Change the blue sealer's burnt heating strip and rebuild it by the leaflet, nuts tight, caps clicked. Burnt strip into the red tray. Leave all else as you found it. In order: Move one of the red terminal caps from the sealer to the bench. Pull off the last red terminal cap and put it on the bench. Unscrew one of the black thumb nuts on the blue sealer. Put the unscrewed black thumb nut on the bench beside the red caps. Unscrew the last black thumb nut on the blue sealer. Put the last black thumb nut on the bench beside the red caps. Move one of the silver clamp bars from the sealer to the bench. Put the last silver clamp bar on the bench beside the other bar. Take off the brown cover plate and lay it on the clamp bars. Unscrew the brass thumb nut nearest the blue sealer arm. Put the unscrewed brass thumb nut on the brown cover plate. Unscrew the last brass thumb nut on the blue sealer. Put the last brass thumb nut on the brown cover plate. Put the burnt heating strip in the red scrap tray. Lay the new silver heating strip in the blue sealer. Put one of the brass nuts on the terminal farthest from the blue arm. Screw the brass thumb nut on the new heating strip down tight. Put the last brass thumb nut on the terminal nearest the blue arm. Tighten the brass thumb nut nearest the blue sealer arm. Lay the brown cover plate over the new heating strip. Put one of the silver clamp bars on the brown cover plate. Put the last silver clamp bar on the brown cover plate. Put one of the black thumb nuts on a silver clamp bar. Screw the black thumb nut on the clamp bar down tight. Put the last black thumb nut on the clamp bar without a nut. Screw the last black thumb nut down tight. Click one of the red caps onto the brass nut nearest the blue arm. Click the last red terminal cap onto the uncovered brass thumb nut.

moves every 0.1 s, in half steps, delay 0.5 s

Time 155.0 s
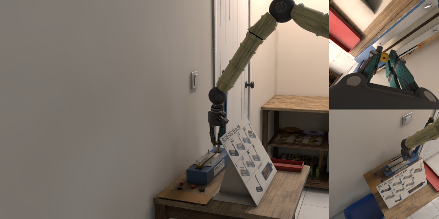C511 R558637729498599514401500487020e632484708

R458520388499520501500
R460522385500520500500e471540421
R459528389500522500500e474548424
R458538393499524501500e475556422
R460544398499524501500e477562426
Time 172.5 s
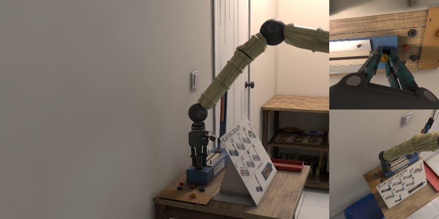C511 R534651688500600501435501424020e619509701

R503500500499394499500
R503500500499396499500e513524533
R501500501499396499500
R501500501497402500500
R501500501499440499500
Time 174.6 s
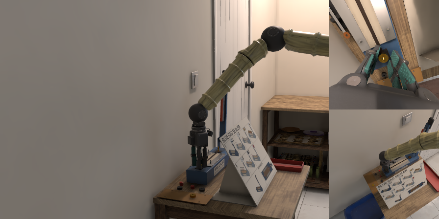C511 R535652688500600500533500406031e622516713

R501498499501600499500
R500498497501600501500e489484458
R501498499501602501500
R501498499500602500500
R500498500500600500500
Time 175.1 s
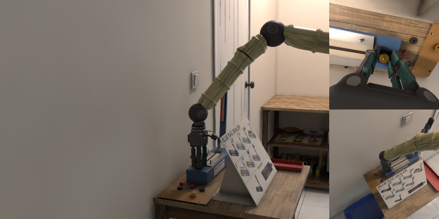C511 R534651688500600500439499420031e620510704

R500498500501600499500e490492454
R500498500501602499500
R500498500500602500500
R501498499501594501485
R501498499503566500500
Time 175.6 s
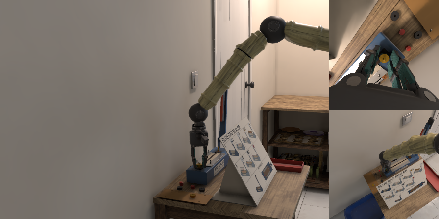C511 R534651688500600500400500507031e616505691

R501498499500528500500
R500498500500470500500e504500522
R500498500500418500500
R500500497500398500500
R500500497500394500500e510506555
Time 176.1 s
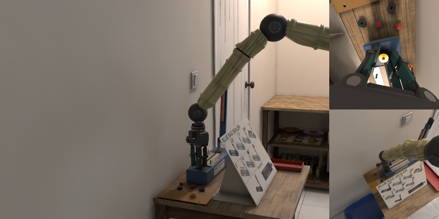C511 R534651688500600500449500586029e614503677

R501500499497394500500
R503500500497394500500
R501500499499394499500
R501500499499394499500e515518559
R501500499497394500500
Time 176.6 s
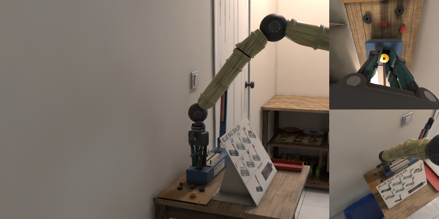C511 R534651688500600500421500561020e615504682

R503500500497394500500
R501500499499396499500
R501500499500396500500e513524546
R501500499497394500500
R503500500497396500500
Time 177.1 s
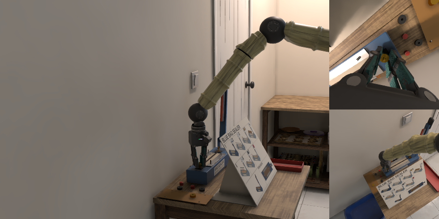C511 R534651688500600501406500465020e618507696

R503500500499396499500
R501500499500396500500e512526535
R501500499500396500500
R503500500499394499500
R503500500499394499500e512524529
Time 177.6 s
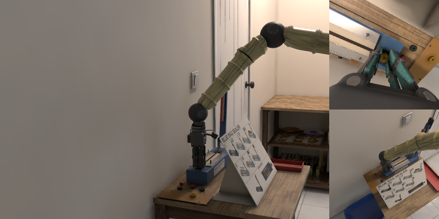C511 R534651688500600500481500402020e621512709

R503500500499402499500
R503500500499440499500
hold
R501500499500498500500
hold
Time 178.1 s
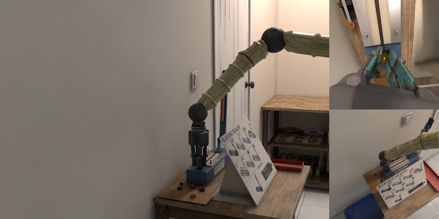C511 R534651688500600500573500431020e624518717

R503500500500502500511
R503500500500504500500
R501500499500514500500
R500498497500548500500
R500498497500582500500e492490485
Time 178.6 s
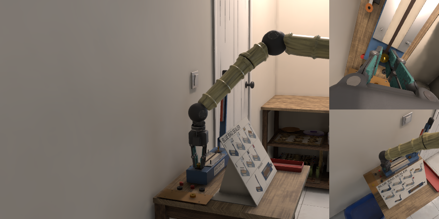C511 R534651688500600500596500472020e625521720

R501498499500598500500
R501498501501602501500
R501496499501602501500e490476472
R500498497500602500500
R500498497500602500500e490480469
